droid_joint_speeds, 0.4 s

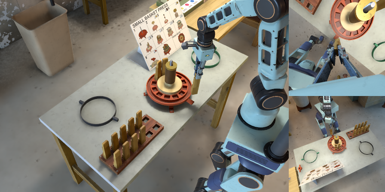R joints -32 11 -58 132 14 43 -79, 335 -123 241, 0 1 -100, 69 -73 -1, 11. Torso joints 409. Base. Camera 77 817 1176, 33 -56 -76, -87 -50 -1

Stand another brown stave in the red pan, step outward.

[0.60, 0.71, 0.19, -0.84, 0.57, 0.48, 0.01, 1.00, -0.002, 0.000, 0.000, 0.000]
